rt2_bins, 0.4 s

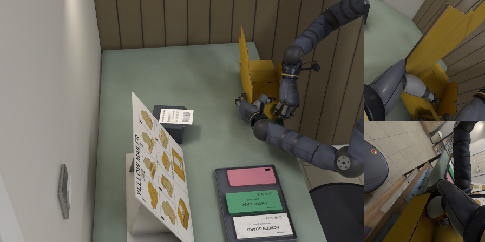R 369 -2 820, 28 6 -96, -37 93 -6, 5, tips 16 33 123, 21 54 125, 4 51 125, -12 54 120, -28 49 109. L 467 -35 856, -32 -93 -21, -95 29 14, 96, tips 24 10 123, 22 -106 124, 4 -107 125, -12 -107 122, -28 -105 102. Base. Camera 419 1451 2017, 17 -74 -65, -98 -21 -1

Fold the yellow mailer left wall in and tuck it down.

0 128 126 130 128 128 128 200 128 120 129 128 138 128 128 138 129 129 137 129 127 139 129 128 128 128 128 128 128 1 128 128 128 127 129 128 128 128 128 128 128 128 128 128 128 128 128 128
